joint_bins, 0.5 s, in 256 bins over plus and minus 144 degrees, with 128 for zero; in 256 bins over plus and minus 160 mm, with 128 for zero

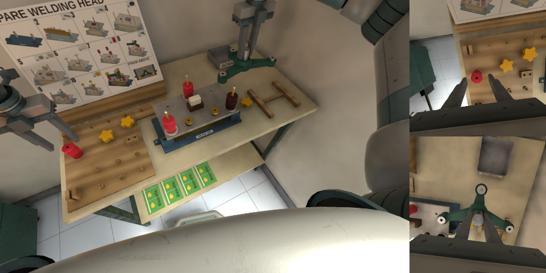R joints 95 39 -88 81 93 -96 27, 697 -288 160, -1 0 -100, 25 -97 0, 31. L joints 115 67 -123 125 92 -77 69, 475 375 83, 0 0 -100, 26 -97 0, 63. Torso joints 689. Base. Camera 124 -14 549, 51 -10 -85, -20 -98 0

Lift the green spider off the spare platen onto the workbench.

124 127 127 120 125 132 120 1 128 128 128 128 128 128 128 126 128 128 128 128
